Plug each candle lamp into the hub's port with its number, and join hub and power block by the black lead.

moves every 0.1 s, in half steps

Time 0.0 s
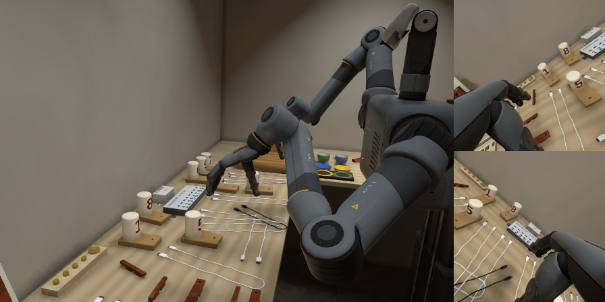C515 R544594571501600500402501518096t517487622i529606624m506607625r482607621e636487566 L510587464500600500598500482096t517513622i529394623m506393625r482393621e550580380

hold
R500506500 L500506500
R500520500e500520502 L500520500e500518500
R500536500e500536498 L500536500e500536500
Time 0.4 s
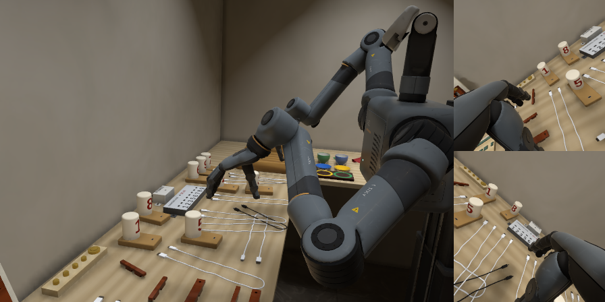C515 R545597572501600500402501518096t517487622i529606623m506607625r482607621e635488567 L510591464500600500598500482096t517513622i529394623m506393625r482393621e550581379

R500546500e500546500 L500546500e500546500
R500546500e501546504 L500546500e502544500
R500542500e500542502 L500542500e500542500
R500530500e500532490 L500530500e497538503
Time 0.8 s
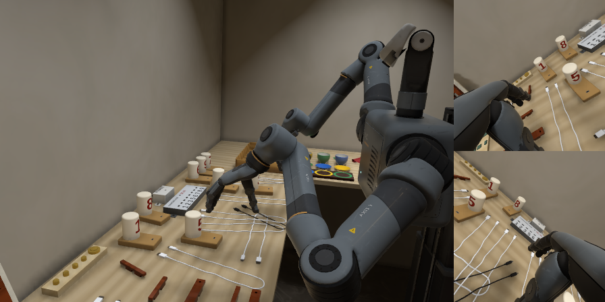C515 R544607572501600500402501518096t517487622i529606624m506607625r482607621e636498568 L510600464500600500598500482096t517513622i529394623m506393625r482393621e551591379

R500512500
hold
hold
L502502500
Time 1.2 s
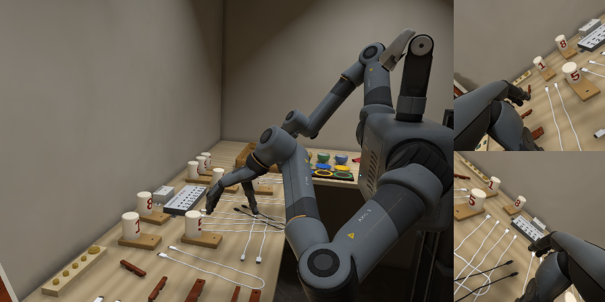C515 R544607571501600500402501518096t517487622i529606624m506607625r482607621e636500566 L510601464500600500598500482096t517513622i529394623m506393625r482393621e550593380

hold
hold
Lm500508500r500502501
Lm500530495r502525501
Li500501500m500553475r505554485
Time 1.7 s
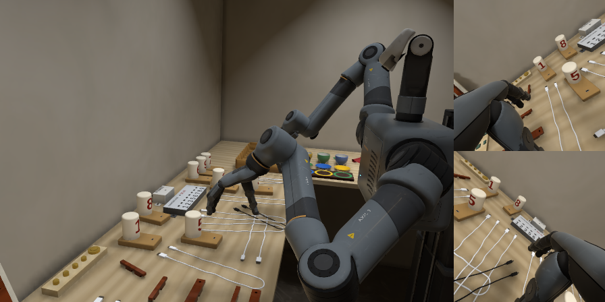C515 R544608571501600500402501518096t517487622i529606623m506607625r482607621e635500566 L510601464500600500598500482096t517513622i529394623m506405624r483400622e550593380

Lm500551455r504559459
Lm500530458r502538447
hold
hold
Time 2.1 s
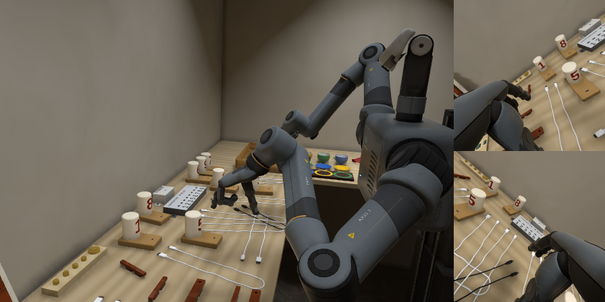C515 R544608572501600500402501518096t517487622i529606624m506607625r482607621e635500566 L510601464500600500598500482071t517513622i529395624m506456577r487460571e550593380

Lm500500498r500500495
Lm500500499
Rr500498500 Lr500500499
Rr502475501
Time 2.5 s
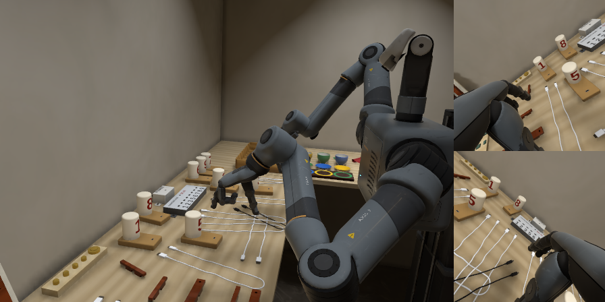C515 R544608572501600500402501518096t517487622i529606624m506607625r482605621e636500566 L510601464500600500598500482071t517513622i529395624m506456575r487460566e550593380

Rr505446485
Rr504442459
Rr502462447
Rr500487466
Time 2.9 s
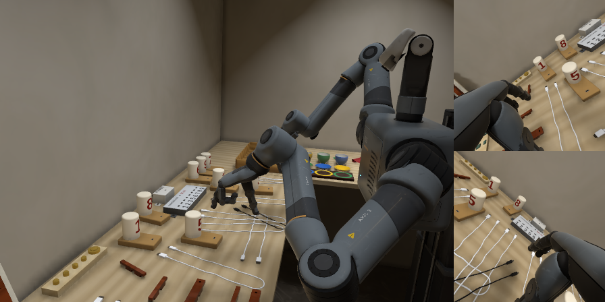C515 R544608572501600500402501518096t517487622i529606623m506607625r487541576e636500566 L510601464500600500598500482071t517513622i529395624m506456575r487460566e550593380

hold
Rr500500495
hold
R498498498498500500500
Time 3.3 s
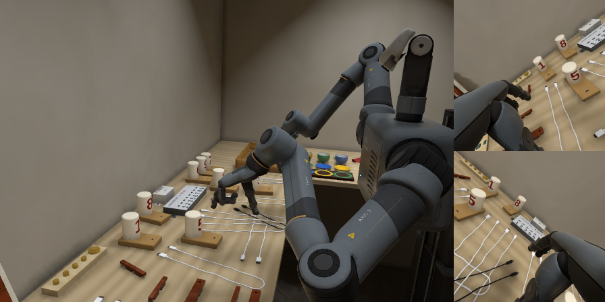C515 R544608571501600500402501518096t517487622i529606624m506607625r487540567e636500566 L510601464500600500598500482071t517513622i529395624m506456575r487460566e550593380

R493496495493498504500
R484496493487498507500
R475494489480496511500
R467490483472494512500
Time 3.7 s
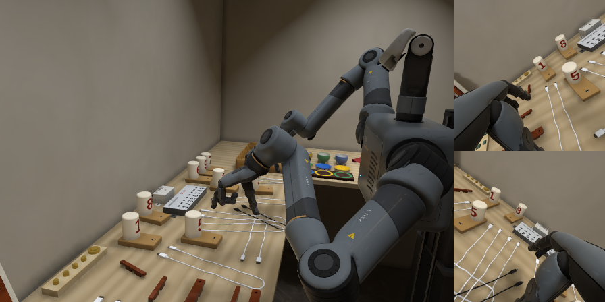C515 R540606569495599488401497516096t517487622i529606623m506607625r487540567e637504571 L510601464500600500598500482071t517513622i529395624m506456575r487460566e550593380

R458488477467490518500
R450486468464488522500e513566557
R442482460461488527500e502572555
R436478451458486532500e490582557
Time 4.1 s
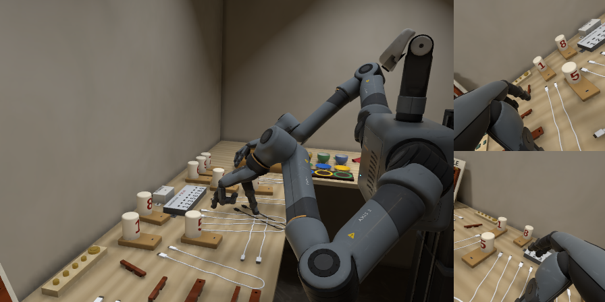C515 R528602560481590460402483510096t517487622i529606623m506607625r487540567e639517582 L510601464500600500598500482071t517513622i529395624m506456575r487460566e550593380

R428474444457486536500e478588556
R425472441459488538500
R424472437461490537500
R428472432465494536500
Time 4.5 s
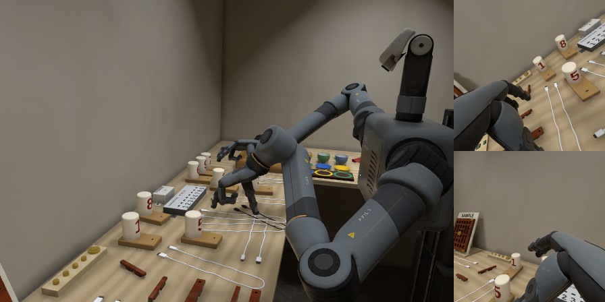C515 R512596545465565433409460510096t517487622i529606623m506607625r487540567e631536593 L510601465500600500598500482071t517513622i529395624m506456575r487460566e550593380

R433476429470498531500e439572520
R436480426473500526500e426558510
R445484428478500521500e429546504
R454490432483502516500e434540498
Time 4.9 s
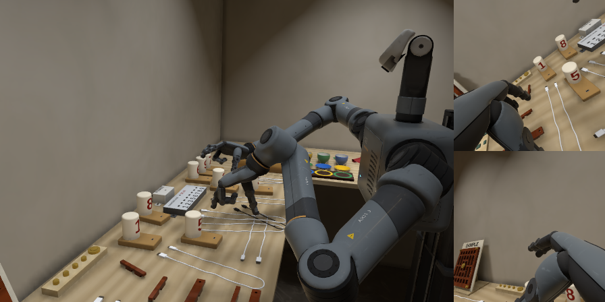C515 R498591529455544422417447517096t517487622i529606623m506607625r487540567e617549596 L510601464500600500598500482071t517513622i529395624m506456575r487460566e550594380

R464494440488504511500
R473496451492504508500
R482498463495502505500
R489498478
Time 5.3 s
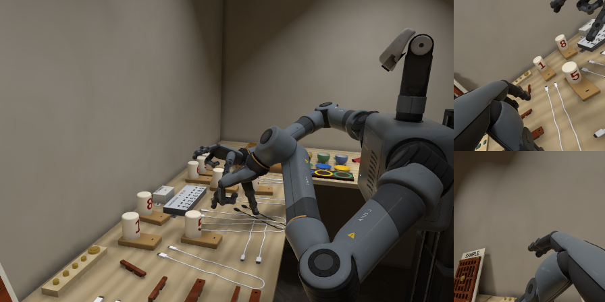C515 R493590519452537421420444522096t517487622i529606623m506607625r487540567e607556594 L510601464500600500598500482071t517513622i529395624m506456575r487460566e550593379

R496500493498500500500
hold
hold
hold
hold
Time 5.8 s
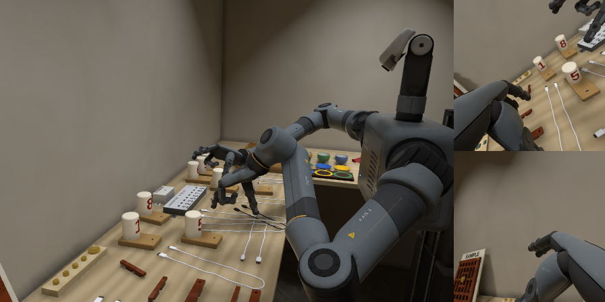C515 R493590518452536420421444523096t517487622i529606623m506607625r487540567e606556594 L510601464500600500598500482071t517513622i529395624m506456575r487460566e550593380

R503500493502498500500
R505500478504492499500
R511502459508482498500
R518506441512474497500e491524498
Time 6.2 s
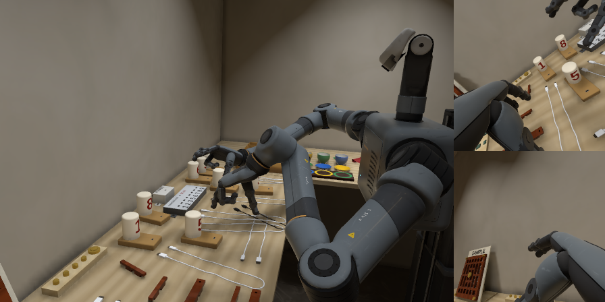C515 R494590514457539419419444515096t517487622i529606623m506607625r487540567e605557594 L510601465500600500598500482071t517513622i529395624m506456575r487460566e550593380

R523510427518468496500e487536495
R528514424523464495500e486544493
R530514432529464493500e486544491
R529518444534470495500e487552489
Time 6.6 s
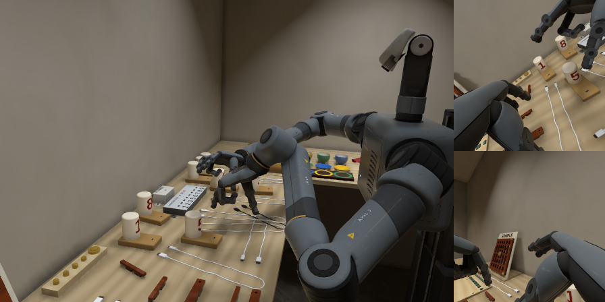C515 R500594499480554419417447485096t517487622i529606623m506607625r487540567e602565592 L510601464500600500598500482071t517513622i529395624m506456575r487460566e550593380

R524518460538476496500e491560486
R515520484542486497500e494562483
R504520509542496497500e498560482
R494518530540506495500e502560481
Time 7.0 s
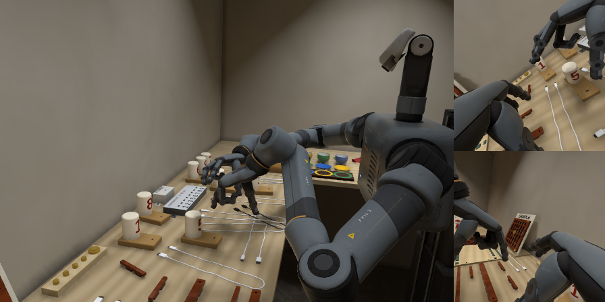C515 R504599495490577437418457461096t517487622i529606623m506607625r487540567e600578589 L510601464500600500598500482071t517513622i529395624m506456575r487460566e550594380

R488514548538514494500e504554481
R487512560534520495500e508550480
R487508562528524496500e508544482
R491506559521522495500e507534484
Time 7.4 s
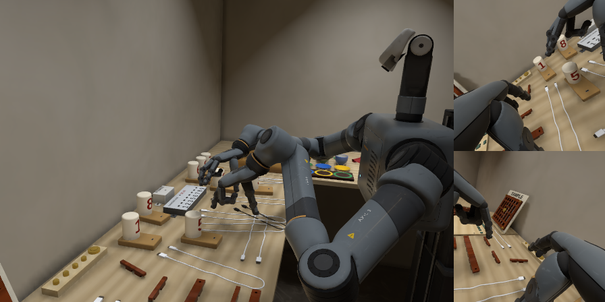C515 R501601508486590459412470464096t517487622i529606623m506607625r487540567e602589585 L510601464500600500598500482071t517513622i529395624m506456575r487460566e550593380

R494504548515518495500e506526488
R497502531511514495500e502516491
R499502515
hold
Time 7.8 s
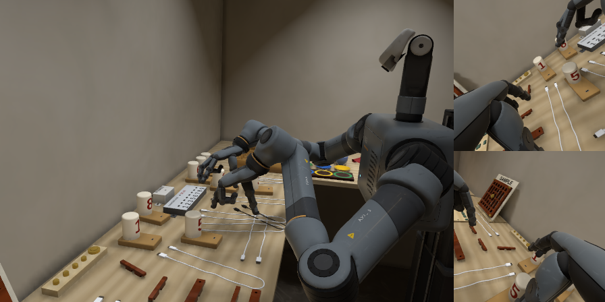C515 R500602516486594468407476471096t517487622i529606623m506607625r487540567e603593583 L510601465500600500598500482071t517513622i529395624m506456575r487460566e550593380

hold
R500498500498500502500t500501500 L497502503500502500500i500501501
R496490501487502507500t500506502i499494501m500494500 L482510518500510500500t500494502i499511502
R491482504474506510500t500511502i499489501m500488500 L463518535500520500500t500489502i498517500
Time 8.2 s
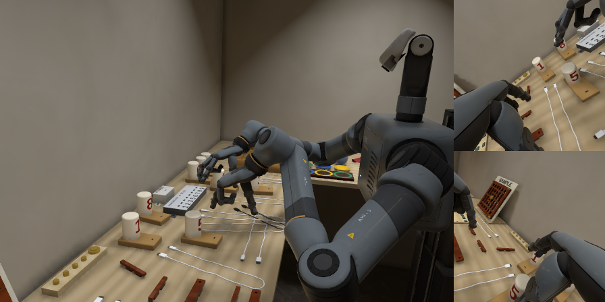C515 R500601516483592465408473473096t517488622i529604624m506606625r487540567e604594583 L508602466500600500598500479068t517512622i529398625m506456575r487460566e550593380

R489480507462510515500t500514502i499488501m500488500 L449524546500530500500t500488501
R490482508457510518500t500511500i499488500m500488500 L440528554500540500500t500489499i499510492
R490482508451512521500t500509499i499488500m500488500 L437530557502550502500t500490494i499510486
R489482507449512522500t500508499i499489500m500488500 L435530558502556502500t500488487i499510487
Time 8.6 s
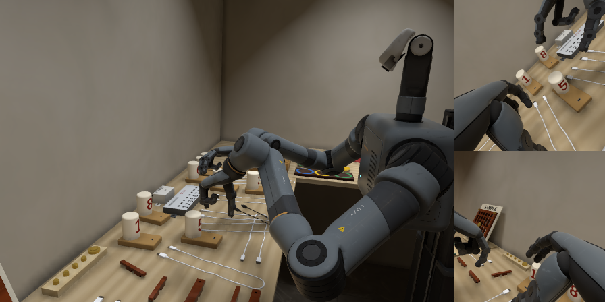C515 R497596517469574440411455491067t517504624i527588625m506589625r487540567e612603579 L496608477500600499588499452042t517496622i527418617m506456575r487460566e546592385

R489484505449512522500t500511500i499489500m500488500 L435530558502552502500t500488486i499510492
R489484505453512519500t500512500i499488500m500488500 L437530557502546502500t500490489i499510497
R489484507460510515500t500511500i500495500m500495500 L442528552502538502500t500490495i499506499
R489484505468508513500t500508500i500495500m500495500 L450522544502530502500t500491499i499505500
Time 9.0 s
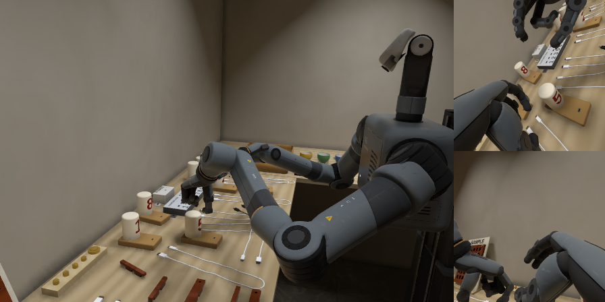C515 R494592518455545423418445516041t517517624i526574625m506576625r487540567e618613570 L483614489500600500566500425022t517482608i526430609m506456575r487460566e540589394

R492490502481506508500t500502500m500497500 L469512527t500496500i500504500
R498496500t500499500i500499500m500499500
Rt500509499i500494499m500495499r500500498 L500500500500500500500t500499500
Rt500502500i500499500m500499500r500500499 Lt500498500
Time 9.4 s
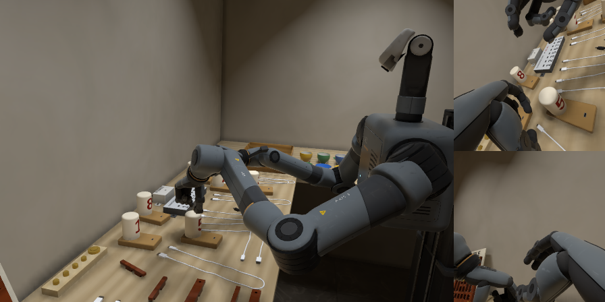C515 R493590518451536421421444523034t517521623i526572625m506573624r487540567e618615567 L479616493500600500561500421015t517477608i526434609m506456575r487460566e539588398

Rt500507499i500496499m500496499 Lt500497500
Rt500497500i500502500m500501500r500500501 Lt500498499i500503499
Ri500502500 Li500501500 B500500496
Lt500499500i500499500 B500500489
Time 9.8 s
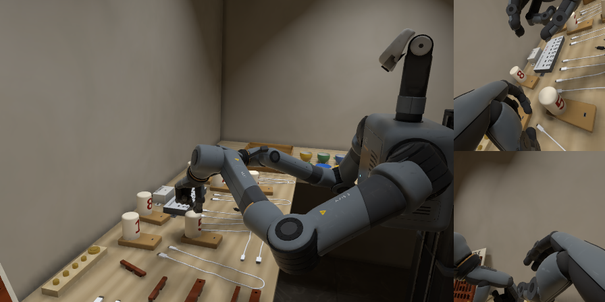C515 R493590519451537421421444523031t517523623i526571624m506571624r487540567e618615567 L479616493500600500561500421011t517474607i526436608m506456575r487460566e538588398

B500500480
Li500499500 B500500472
R503500503 L501500504 B500500466
L501500504500502500500 B500500459
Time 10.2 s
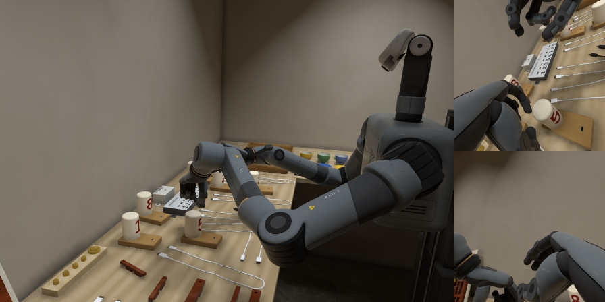C515 R496590527446537424422444528033t517522623i526572624m506572624r487540567e626615568 L481616502500600500556500417012t517474608i526434609m506456575r487460566e534588405

B500500453
B500500446
R500500502 B500500440
L502500502 B500500435
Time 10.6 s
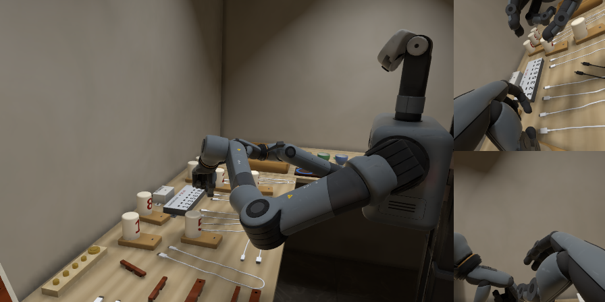C515 R509590549434537434428444541033t517522623i526572624m506572624r487540567e642615568 L489616528500600500540500408012t517473608i526434609m506456575r487460566e526588422

B500500430
B500500426
R502498500 B500500422
B500500420
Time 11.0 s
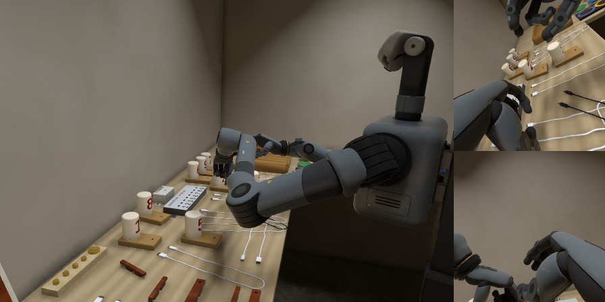C515 R530590575421537450439444555033t517522623i526572624m506572624r487540567e665615564 L507616558500600500519500402012t517473608i526434609m506456575r487460566e519588446

R502500500 B500500418
B500500415
L502498500 B500500414
B500500415
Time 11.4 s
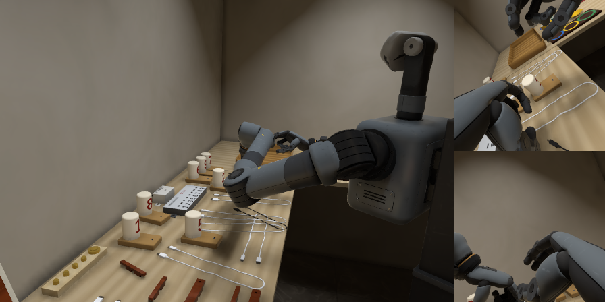C515 R561590597412537471454444569033t517522623i526572624m506572624r487540567e688615553 L533616586500600500494500400012t517473608i526434609m506456575r487460566e518588475

B500500416
L500500500 B500500418
B500500419
B500500422
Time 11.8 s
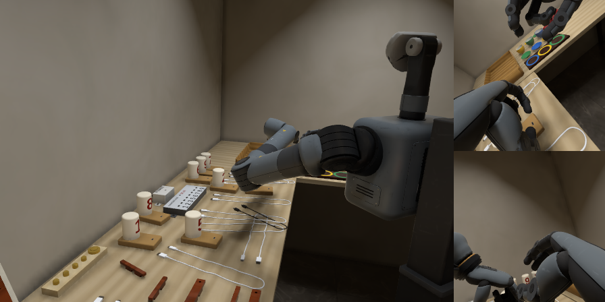C515 R595590610407537494473444578033t517522623i526572624m506572624r487540567e708615536 L566616607500600500470500405012t517473608i526434609m506456575r487460566e524588504

B500500425
B500500430
B500500434
L498498498 B500500440
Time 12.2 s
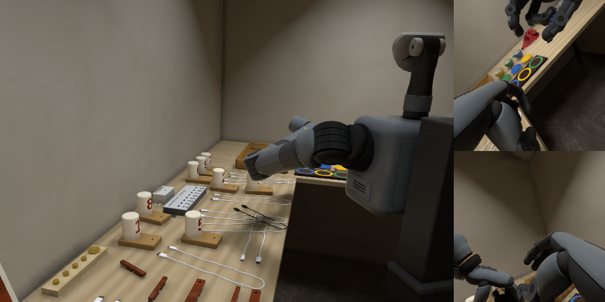C515 R627590615408537514490444582033t517522623i526572624m506572624r487540567e722615519 L598616618500600500450500413012t517473608i526434609m506456575r487460566e534588526

B500500445
B500500452
R498500500 B500500459
L498500498 B500500466
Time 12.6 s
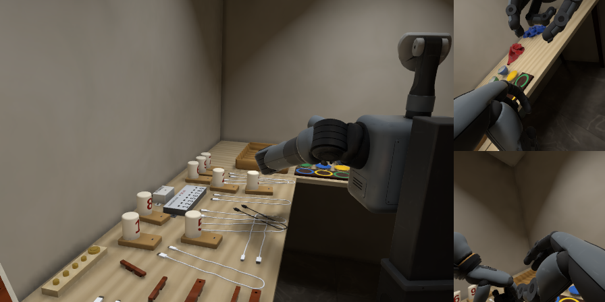C515 R650590614411537527502444583033t517522623i526572624m506572624r487540567e729615505 L621616621500600500438500422012t517473608i526434609m506456575r487460566e544588540

R496498499 B500500472
B500500480
L498500500 B500500488
R498500500 L496500501
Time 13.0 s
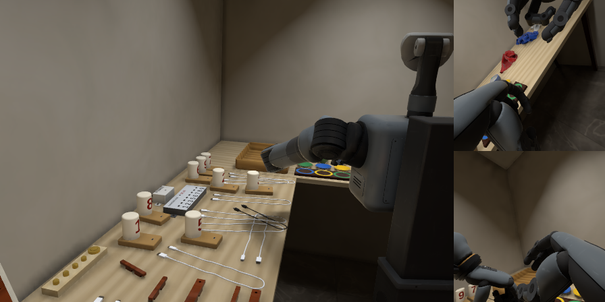C515 R659590613413537533508444582033t517522623i526572624m506572624r487540567e730615499 L631616622500600500433500426012t517473608i526434609m506456575r487460566e549588545

B504500499
B512500500
B521500500
B529500501
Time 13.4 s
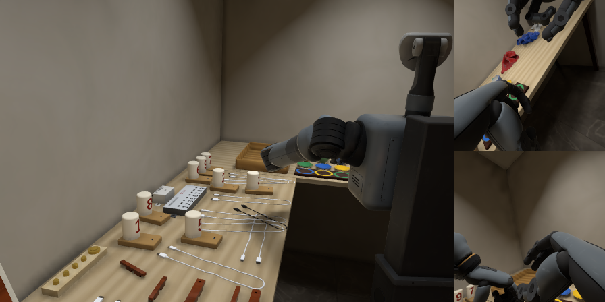C515 R659589617413537534508443582033t517522623i526572624m506572624r487540567e730615503 L631615626500600500433500426012t517473608i526434609m506456575r487460566e549588550

B537500500
B544500500
B550500500
B556500500
